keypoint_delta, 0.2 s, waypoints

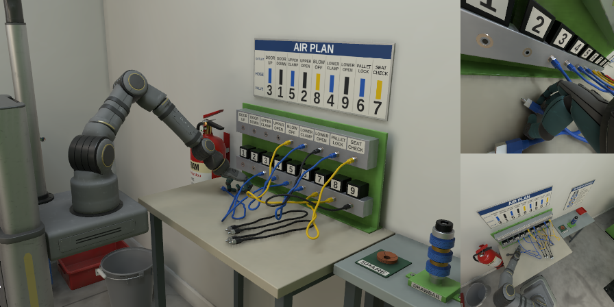R 33 578 1482, 10 96 27, 98 -4 -22, 14, tips 14 21 90, 14 58 92, 5 37 63. Base. Camera 1426, 0 28 96, 100 0 0

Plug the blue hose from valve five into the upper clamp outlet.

R492501501518500502527492501t500500500i500500500m500500501 B500500500
